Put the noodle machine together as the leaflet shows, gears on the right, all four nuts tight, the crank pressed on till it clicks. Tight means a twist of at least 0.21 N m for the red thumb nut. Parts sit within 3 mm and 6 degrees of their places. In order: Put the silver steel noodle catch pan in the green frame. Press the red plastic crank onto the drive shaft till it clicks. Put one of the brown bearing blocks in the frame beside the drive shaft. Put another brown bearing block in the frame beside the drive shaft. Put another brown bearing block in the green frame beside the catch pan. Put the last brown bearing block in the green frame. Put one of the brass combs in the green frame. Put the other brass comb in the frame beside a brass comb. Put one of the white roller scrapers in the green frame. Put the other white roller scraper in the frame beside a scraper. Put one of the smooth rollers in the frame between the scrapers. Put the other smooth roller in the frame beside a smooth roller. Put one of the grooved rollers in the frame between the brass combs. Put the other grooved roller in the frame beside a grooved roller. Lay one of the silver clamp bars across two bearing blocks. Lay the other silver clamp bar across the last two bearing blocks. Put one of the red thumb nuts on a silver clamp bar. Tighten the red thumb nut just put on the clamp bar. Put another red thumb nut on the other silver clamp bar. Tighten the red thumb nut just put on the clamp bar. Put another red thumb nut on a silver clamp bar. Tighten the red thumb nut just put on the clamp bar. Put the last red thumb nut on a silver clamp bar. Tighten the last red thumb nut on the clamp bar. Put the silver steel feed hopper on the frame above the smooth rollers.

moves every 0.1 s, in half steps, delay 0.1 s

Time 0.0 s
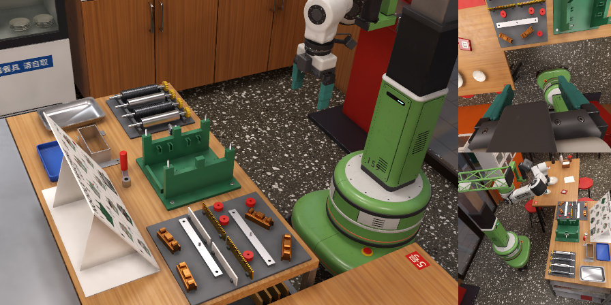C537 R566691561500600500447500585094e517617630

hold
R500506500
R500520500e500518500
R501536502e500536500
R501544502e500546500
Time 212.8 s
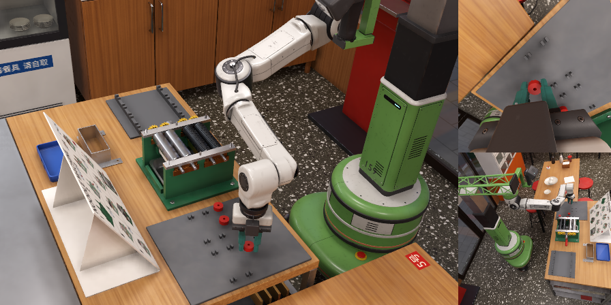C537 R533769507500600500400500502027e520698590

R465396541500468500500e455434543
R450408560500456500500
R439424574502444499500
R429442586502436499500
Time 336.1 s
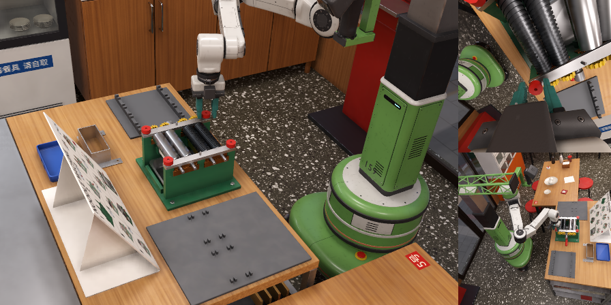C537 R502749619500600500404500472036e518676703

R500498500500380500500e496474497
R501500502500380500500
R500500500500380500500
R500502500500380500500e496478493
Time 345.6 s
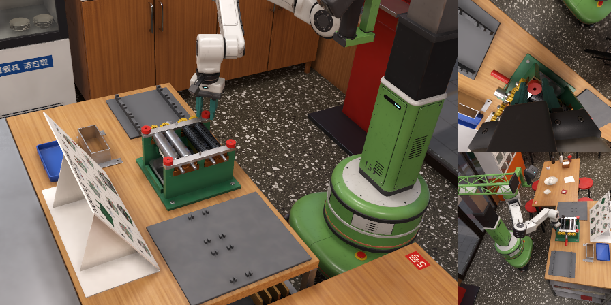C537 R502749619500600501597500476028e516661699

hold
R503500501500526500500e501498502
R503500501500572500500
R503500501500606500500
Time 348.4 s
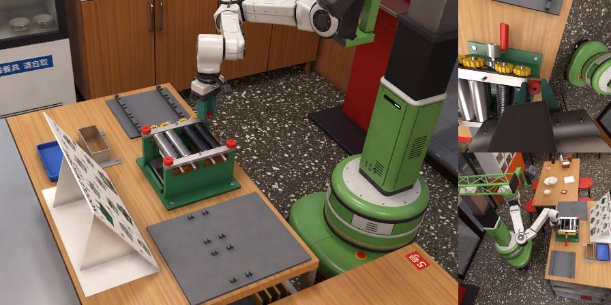C537 R502749619500600501573500568027e522695703

R500500500500546500500
hold
R500500500500502500500
hold
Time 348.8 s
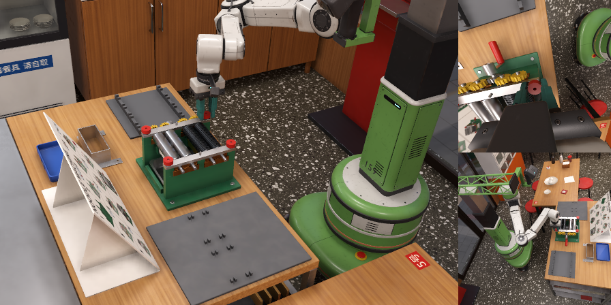C537 R502749619500600501590500543027e523699702

hold
R500500500500500500514
R500500500500500500509
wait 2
R502498499500492500500
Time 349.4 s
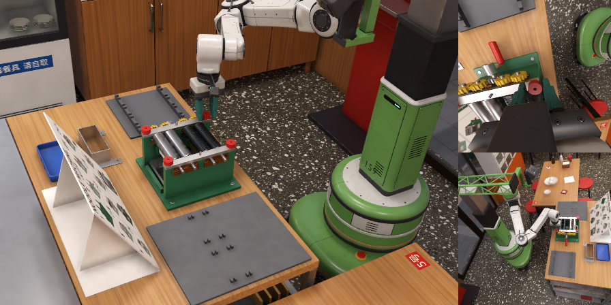C537 R502749619500600501591500542035e523700702

R502498499500454500500e496482506
R500498500500412500500
R500500500500390500500
R500500500500386500500e493468504
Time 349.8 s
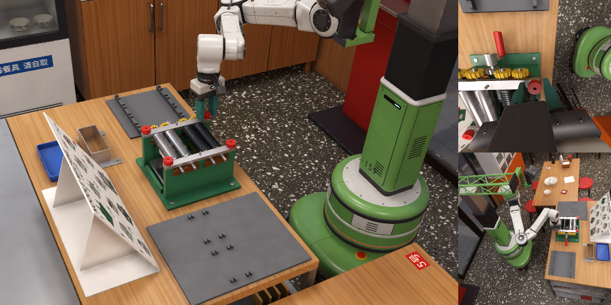C537 R502749619500600501573500569036e522696702

R500500500499386498500
R500498500499386498500e493464504
R502500499500386500500
R503498501500386500500
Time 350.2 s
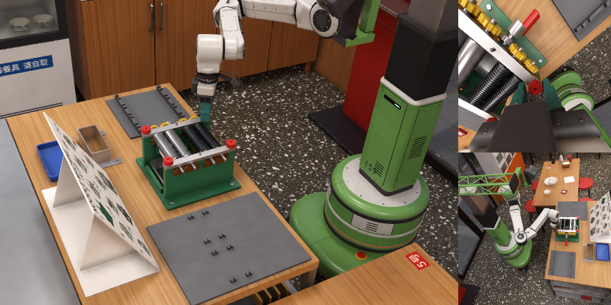C537 R502749619500600500498500600036e521690703

R500498500500386500500e494468501
R500500500500386500500
R500500500500386500500
R500498500500386500500e495470498
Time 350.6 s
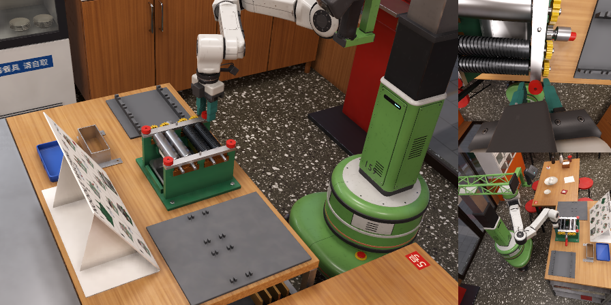C537 R502749619500600500425500566036e519683703

R501498502500386500500
R503500501500386500500
R500500500500386500500e495472494
R500498500500384500500
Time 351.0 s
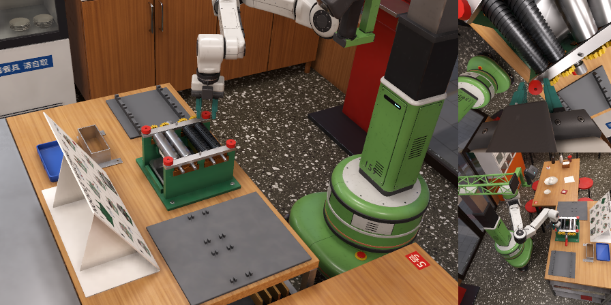C537 R502749619500600500401500490036e518678703

R500500500500386500500
R501500502500394500500
R500498500500432500500
R500498500500474500500
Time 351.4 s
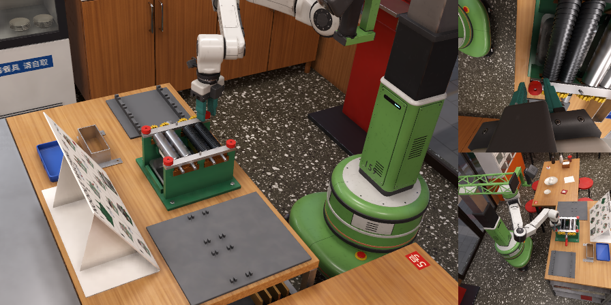C537 R502749619500600500439500421036e518672702

R500500500
R500500500500500500500
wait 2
R500500500500500500464
hold
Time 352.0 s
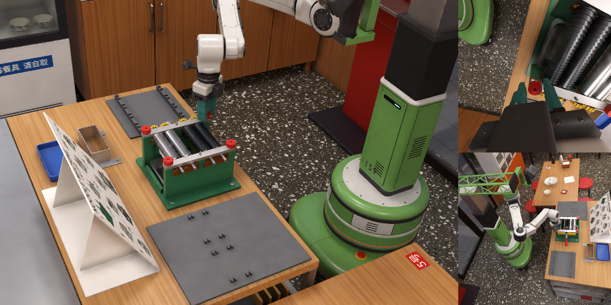C537 R502749619500600500449500414036e517672702

hold
hold
hold
hold
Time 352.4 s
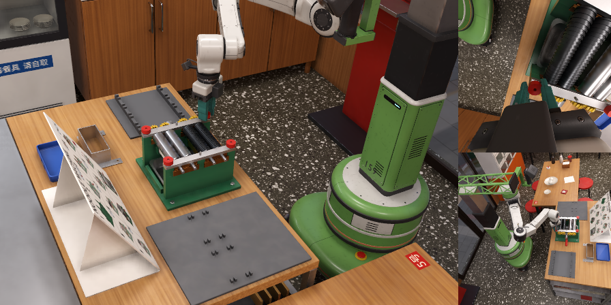C537 R502749619500600500449500414027e517672702

R500498500500526500500e501500502
R500498500500570500500
R500498500500604500500
R500498500500614500500e504526503
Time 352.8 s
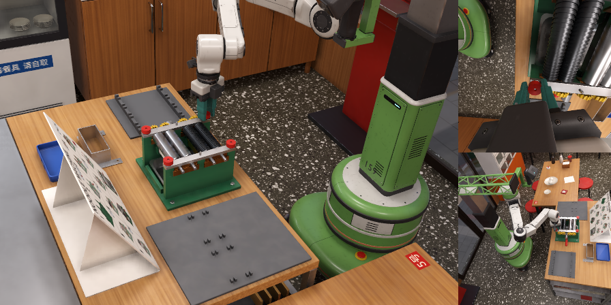C537 R502749619500600500431500428027e518673702

R503498501500616500500
R503498501500616500500e505520506
R503498501500616500500
R503498501500616500500
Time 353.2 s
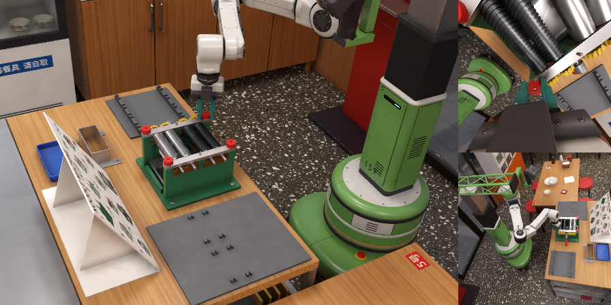C537 R502749619500600500401500513027e518678703

R503498501500618500500
R503498501500618500500e506526504
R503498501500616500500
R504498500500616500500
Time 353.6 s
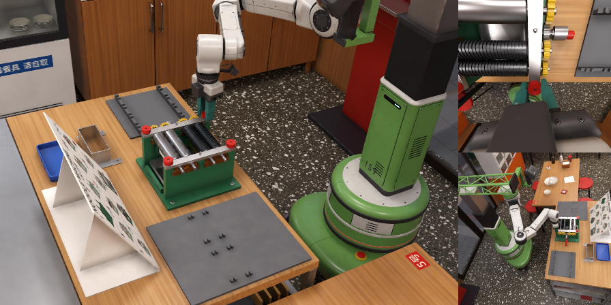C537 R501749619500600500445500583027e520685703

R504498500500606500500
R504498500499586498500e504518500
R504498498499568498500
R502498499500558500500
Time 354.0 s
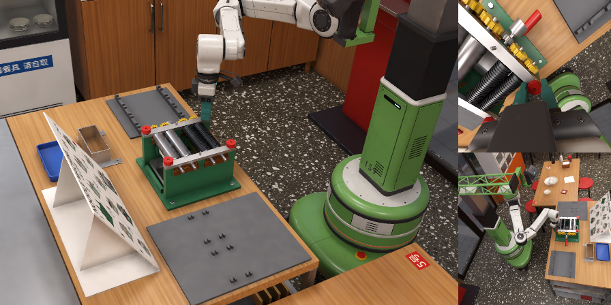C537 R502749619500600500505500600028e521690703

R500498500500542500500
hold
R500500500500506500500
hold
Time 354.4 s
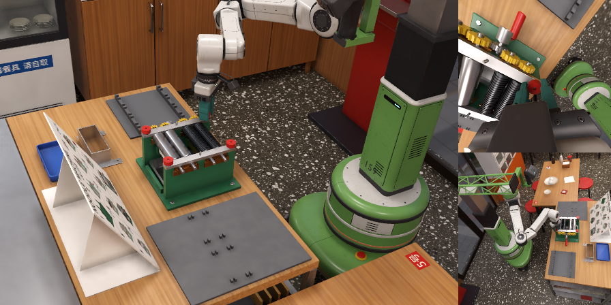C537 R502749619500600500534500594027e521692703

hold
R500500500500536500500
R500500500500564500500
R500500500500552500500
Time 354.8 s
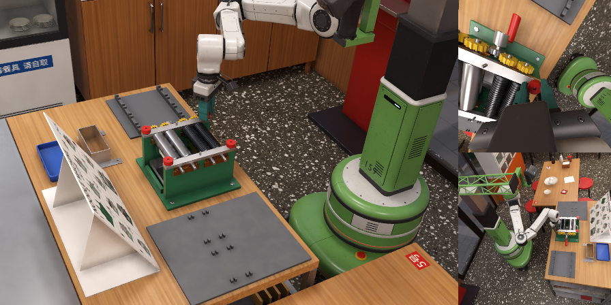C537 R502749619500600500548500588027e522693703

hold
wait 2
R498500501500502500514
R498500501500502500509
hold
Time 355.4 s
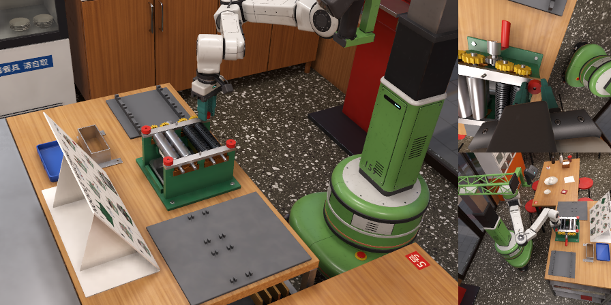C537 R502749619500600500561500579027e522696703

hold
hold
hold
R502490499
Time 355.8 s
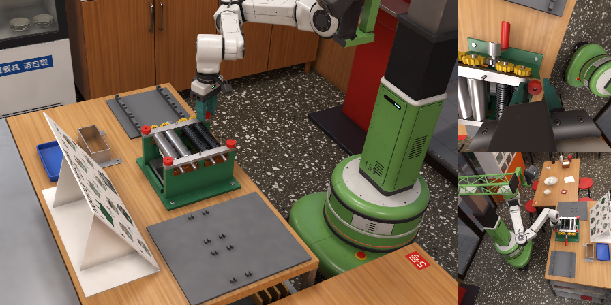C537 R502749619500600500562500579036e522696703

R502476499
R497460499500494500500e491470500
R491448496500486500500e485458497
R481452489500468500500
